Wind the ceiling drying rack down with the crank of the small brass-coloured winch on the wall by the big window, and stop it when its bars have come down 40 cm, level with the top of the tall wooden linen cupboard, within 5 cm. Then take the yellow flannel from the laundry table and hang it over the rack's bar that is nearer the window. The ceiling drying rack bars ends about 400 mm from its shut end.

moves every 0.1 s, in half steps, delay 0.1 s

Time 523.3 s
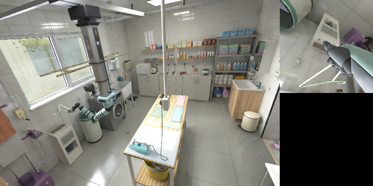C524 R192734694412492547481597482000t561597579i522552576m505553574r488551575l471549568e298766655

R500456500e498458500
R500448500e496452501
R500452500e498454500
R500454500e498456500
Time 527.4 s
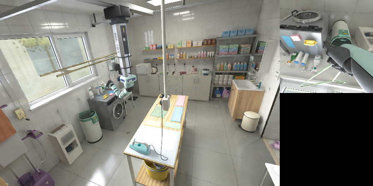C524 R330695832447492585475597493000t561597579i522552576m505553574r488551575l471549568e401727746

B490468475
B493476482
B496485488
B498493494
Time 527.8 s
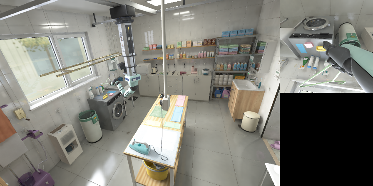C524 R349695842452492587474597495000t561597579i522552576m505553574r488551575l471549568e416727752

B499496496
B499492491
B497483481
B495474472
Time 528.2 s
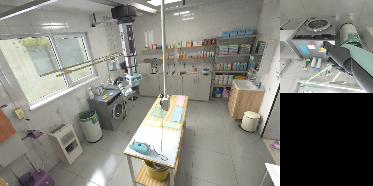C524 R355695846455492589474596495000t561597579i522552576m505553574r488551575l471549568e422727755

B493467464
B491461457
B490455451
B488450445
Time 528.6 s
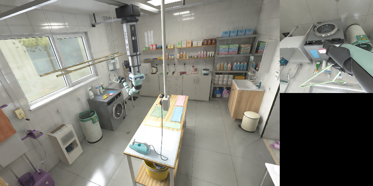C524 R390695863465492593474596499000t561597579i522552576m505553574r488551575l471549568e447727765

B487445439
B486441434
B485438430
B483435427
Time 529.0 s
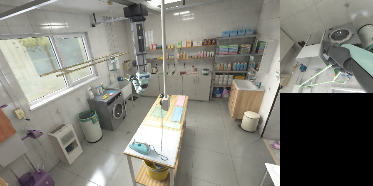C524 R449695881484492598474597504000t561597579i522552576m505553574r488551575l471549568e488727775

B483434425
B483433425
B483433425
B483434426
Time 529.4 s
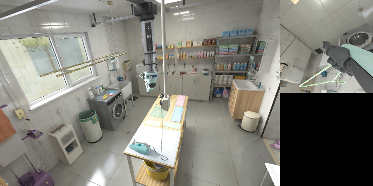C524 R523695887507492599476597510000t561597579i522552576m505553574r488551575l471549568e536727775

B484435427
B485438430
B486441434
B486445438
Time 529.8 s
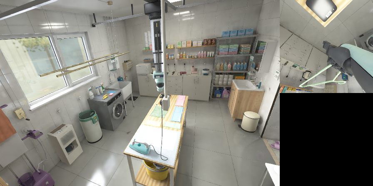C524 R593695877529492595478597515000t561597579i522552576m505553574r488551575l471549568e580727765

B488450444
B490456451
B492462457
B493468464
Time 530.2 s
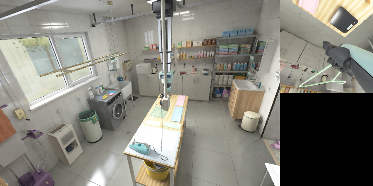C524 R643695859544492589481597518000t561597579i522552576m505553574r488551575l471549568e610727751

B495475472
B497483481
B498490489
B499496495
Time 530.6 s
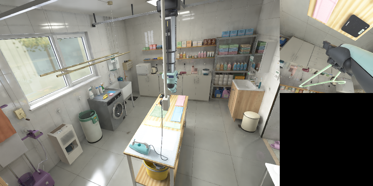C524 R665695848551492586483597520000t561597579i522552576m505553574r488551575l471549568e621727745

B501497494
B504494486
B505488476
B506484467
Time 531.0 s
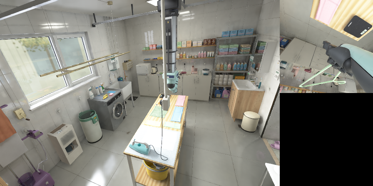C524 R673695845554492584483596520000t561597579i522552576m505553574r488551575l471549568e627727743

B508480458
B509476451
B510473444
B511470438
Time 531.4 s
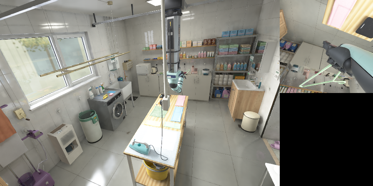C524 R706695831565492576486597522000t561597579i522552576m505553574r488551575l471549568e648727736

B512468433
B513466429
B513464426
B513462423
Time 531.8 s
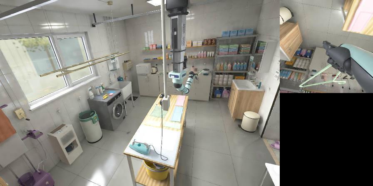C524 R752695801580492560491597525000t561597579i522552576m505553574r488551575l471549568e676727719

B513461421
B513462420
B513462420
B514462422
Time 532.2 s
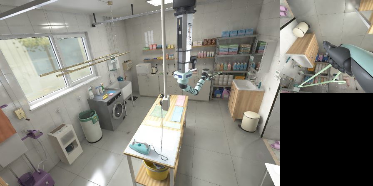C524 R801695748593492536498597526000t561597579i522552576m505553574r488551575l471549568e702727694

B513464425
B512466429
B512468433
B511470437
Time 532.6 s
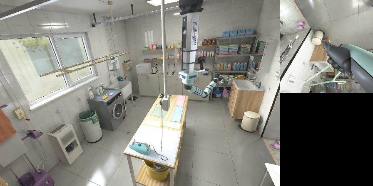C524 R826695703598492517503597526000t561597579i522552576m505553574r488551575l471549568e720727666

B510473443
B509476451
B508480459
B507484466
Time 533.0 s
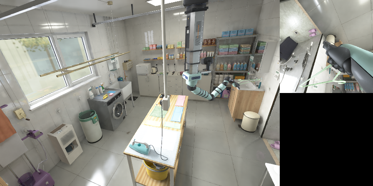C524 R840695662600492500508597525000t561597579i522552576m505553574r488551575l471549568e729727644

B505488474
B503492483
B501496492
B502498496
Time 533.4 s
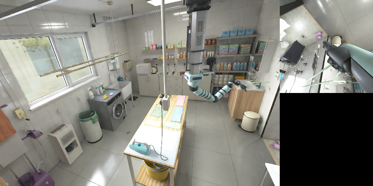C524 R843695644599492493510597524000t561597579i522552576m505553574r488551575l471549568e731727636

B504497491
B507493483
B510489474
B513485466
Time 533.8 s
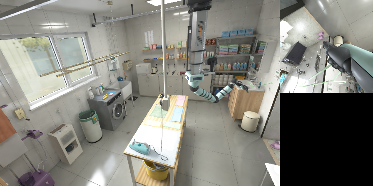C524 R845695635599492489510596524000t561597579i522552576m505553574r488551575l471549568e734727630

B515481458
B517478451
B520476445
B522474439
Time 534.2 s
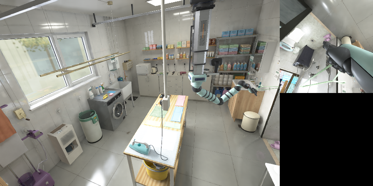C524 R851695599597492476514597522000t561597579i522552576m505553574r488551575l471549568e740727608

B524471433
B525469429
B526467426
B527466423
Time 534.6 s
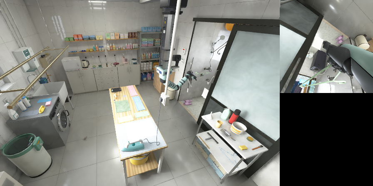C533 R771727728597492524502597526000t561597579i522552576m505553574r488551575l471549568e669760682

B527465421
B528464420
B528464420
B528465420
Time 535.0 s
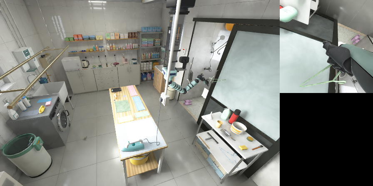C533 R799727671600492500508597525000t561597579i522552576m505553574r488551575l471549568e690760651

B527465421
B527466424
B526468427
B524470431
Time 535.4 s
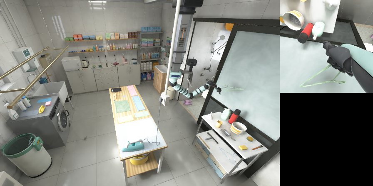C533 R812727610597492476514597522000t561597579i522552576m505553574r488551575l471549568e701760618

B522472436
B521475442
B519478448
B516480455
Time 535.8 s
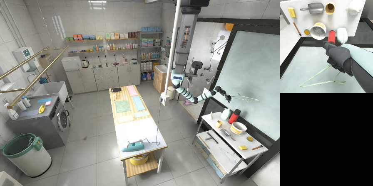C533 R812727561590492458518597519000t561597579i522552576m505553574r488551575l471549568e705760591

B514483462
B511487470
B508491478
B505494486
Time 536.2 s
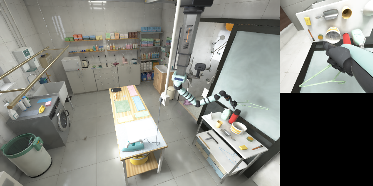C533 R807727531585492448520597517000t561597579i522552576m505553574r488551575l471549568e704760576

B503498494
hold
hold
hold
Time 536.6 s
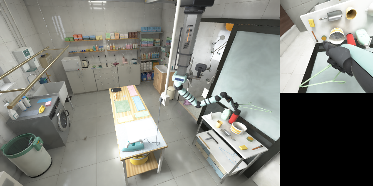C533 R807727529584492447520596517000t561597579i522552576m505553574r488551575l471549568e705760575

hold
hold
R490530481503504499500
R479562459506510501500
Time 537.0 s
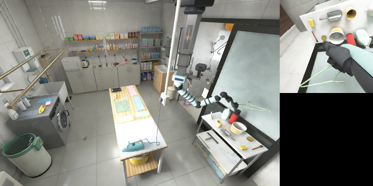C533 R806730527584492446520596518000t561597579i522552576m505553574r488551575l471549568e703761575

R469576452506512501500
R470572454504512500500
R466572454506512501500
R463572455506512501500
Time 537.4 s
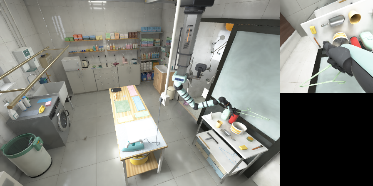C533 R799746516578496438521596520000t561597579i522552576m505553574r488551575l471549568e696769574

R462570457504512500500
R458572459504512500500
R456570460506514501500
R453570461506514501500
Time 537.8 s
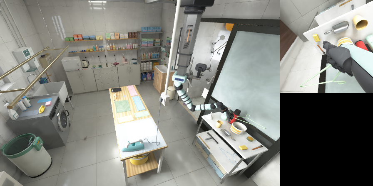C533 R789762506572499431523595522000t561597579i522552576m505553574r488551575l471549568e687776574

R452570463504514500500
R448572462504514502500
R446570466504514502500
R443568467504514502500
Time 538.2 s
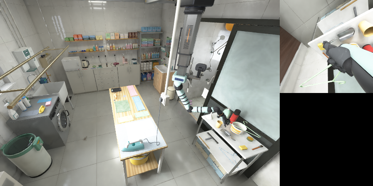C533 R777778498564502423524594523000t561597579i522552576m505553574r488551575l471549568e679782576

R439568469504514502500
R438568471504514502500
R435566474503516504500
R434564475501516503500
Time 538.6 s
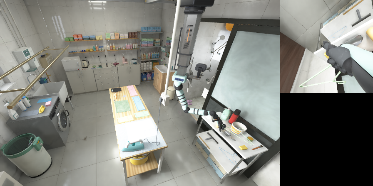C533 R763793492555505417525594522000t561597579i522552576m505553574r488551575l471549568e670787579

R432566479501516503500
R430566483503514504500
R437568491501512503500
R443570501499510502500
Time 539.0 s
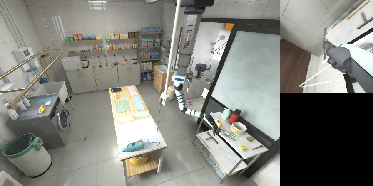C533 R748808488546507412525595521000t561597579i522552576m505553574r488551575l471549568e661792583

R445572509501508503500
R442570510501508503500
R441568512499506502500
R441568516498506504500
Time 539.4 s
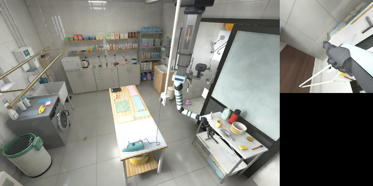C533 R735824490541508409524595519000t561597579i522552576m505553574r488551575l471549568e652796590

R440566518498508504500
R439562520499508502500
R436562522501506503500
R435560524500506504500
